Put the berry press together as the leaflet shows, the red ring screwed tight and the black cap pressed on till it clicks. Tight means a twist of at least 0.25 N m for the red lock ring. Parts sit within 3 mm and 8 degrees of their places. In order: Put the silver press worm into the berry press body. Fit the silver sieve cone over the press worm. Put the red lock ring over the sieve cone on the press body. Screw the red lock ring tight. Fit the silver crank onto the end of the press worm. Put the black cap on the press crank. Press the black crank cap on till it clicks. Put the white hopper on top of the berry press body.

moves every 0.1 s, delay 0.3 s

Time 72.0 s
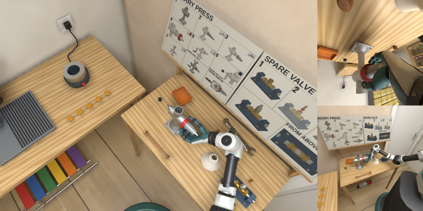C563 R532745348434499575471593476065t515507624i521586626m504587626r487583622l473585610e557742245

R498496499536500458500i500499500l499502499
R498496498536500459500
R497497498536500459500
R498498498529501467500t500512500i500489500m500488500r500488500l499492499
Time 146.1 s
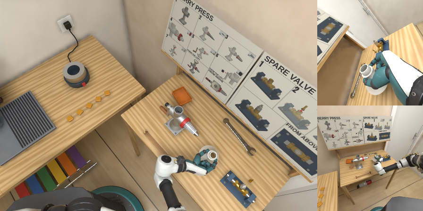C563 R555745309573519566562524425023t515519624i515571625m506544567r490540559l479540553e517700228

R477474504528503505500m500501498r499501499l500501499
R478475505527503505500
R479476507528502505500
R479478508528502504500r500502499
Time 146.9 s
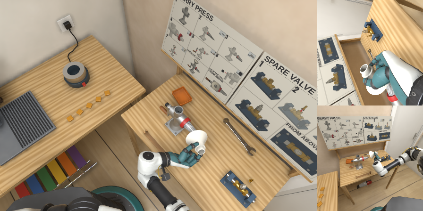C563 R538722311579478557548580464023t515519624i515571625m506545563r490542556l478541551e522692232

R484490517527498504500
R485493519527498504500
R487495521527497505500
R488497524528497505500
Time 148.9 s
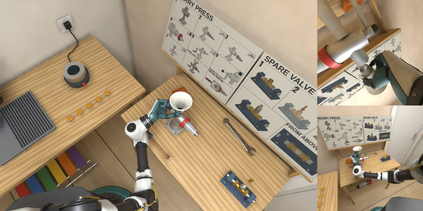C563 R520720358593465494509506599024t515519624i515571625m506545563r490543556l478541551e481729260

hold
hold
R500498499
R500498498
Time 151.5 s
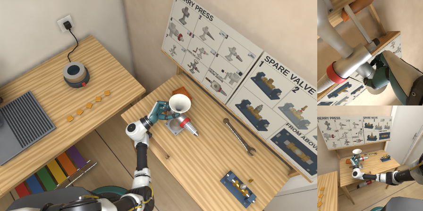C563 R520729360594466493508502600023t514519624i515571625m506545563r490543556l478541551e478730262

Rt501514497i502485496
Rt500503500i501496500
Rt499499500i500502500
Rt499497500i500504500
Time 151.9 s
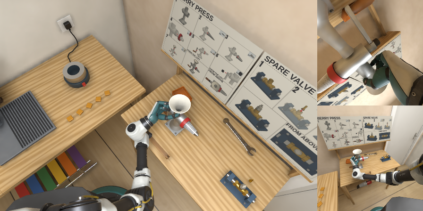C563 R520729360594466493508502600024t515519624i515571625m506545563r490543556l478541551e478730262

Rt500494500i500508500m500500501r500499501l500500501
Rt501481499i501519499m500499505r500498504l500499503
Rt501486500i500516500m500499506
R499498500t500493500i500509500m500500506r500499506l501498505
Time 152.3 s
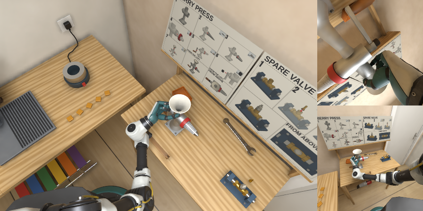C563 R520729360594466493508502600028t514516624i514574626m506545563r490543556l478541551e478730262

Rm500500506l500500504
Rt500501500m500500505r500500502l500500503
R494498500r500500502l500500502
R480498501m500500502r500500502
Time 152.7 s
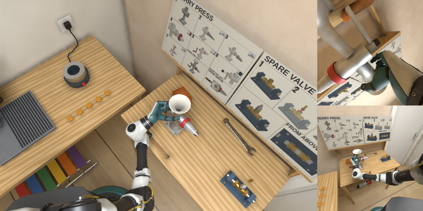C563 R520729360594466493508502600051t514502624i515591626m506544569r490541561l478539556e478730262

R465498502r500500502l501500501
R453499503r500500502l501500501
R451498503
R458498502r500499501
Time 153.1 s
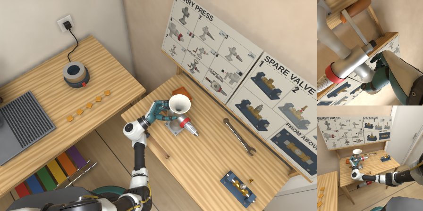C563 R515729360594466493508502600049t515503624i515591626m506544574r490541564l478539558e476730263

R471498501
R486499501
hold
hold
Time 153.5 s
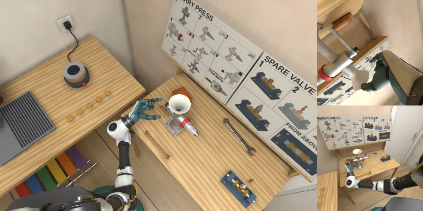C563 R497729362594466493508502600049t515503624i515591626m506544574r490540566l479539559e462734264

hold
hold
hold
R499498499
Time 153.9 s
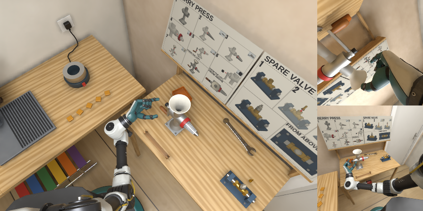C563 R495729362594466493508502600049t515503624i515591626m506544574r490540566l479539559e460734265

hold
hold
hold
hold
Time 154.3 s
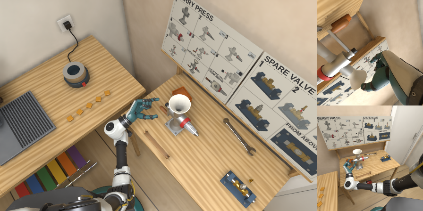C563 R495729362594466493508502600049t515503624i515591626m506544574r490540566l479539559e460734265

hold
hold
hold
hold
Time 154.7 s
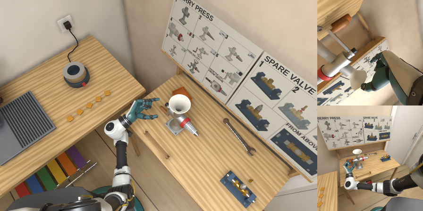C563 R495729362594466493508502600049t515503624i515591626m506544574r490540566l479539559e460734265

done
